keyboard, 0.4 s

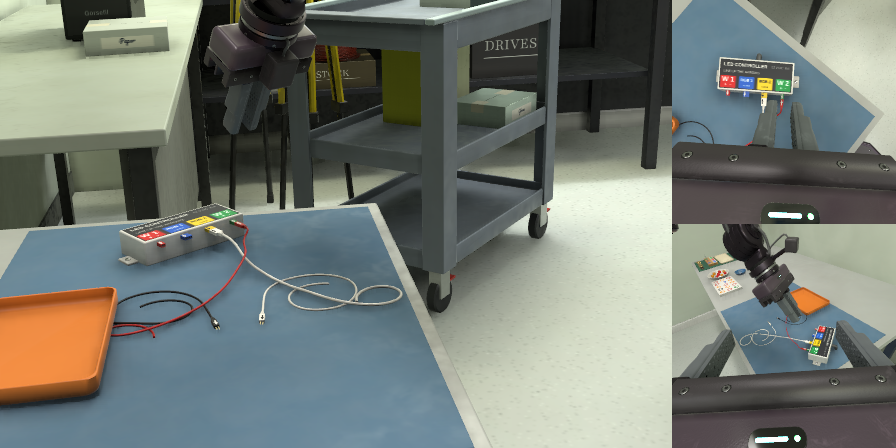R -8 103 1234, -39 26 -88, -91 4 41, 110. L -118 241 1041, -33 87 38, 76 0 65, 14. Camera 400, -1 34 94, 100 4 0

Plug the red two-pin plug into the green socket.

esc
